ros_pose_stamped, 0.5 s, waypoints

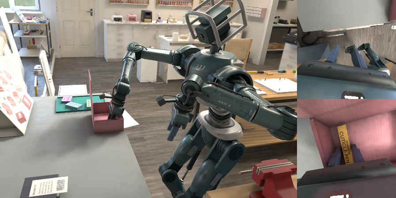R 519 -113 25, 35 1 -94, -2 -100 -1, 36. L 357 333 214, 17 -26 -95, -34 -92 19, 44. Base. Camera 684 1080 688, -28 -88 -39, -96 28 5
right_pose: {position: {x: 0.5193, y: -0.1128, z: 0.0245}, orientation: {x: -0.984, y: 0.012, z: -0.176, w: 0.005}}
right_gripper: {position: 0.0365}
left_pose: {position: {x: 0.3575, y: 0.3330, z: 0.2142}, orientation: {x: 0.975, y: -0.159, z: 0.107, w: 0.114}}
left_gripper: {position: 0.0442}
base: {forward: 0.0000, left: 0.0000, turn_left: 0.000}

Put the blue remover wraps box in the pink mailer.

right_pose: {position: {x: 0.5184, y: -0.1227, z: 0.1116}, orientation: {x: -0.984, y: -0.025, z: -0.176, w: 0.005}}
right_gripper: {position: 0.0405}
base: {forward: 0.0001, left: -0.0001, turn_left: 0.000}
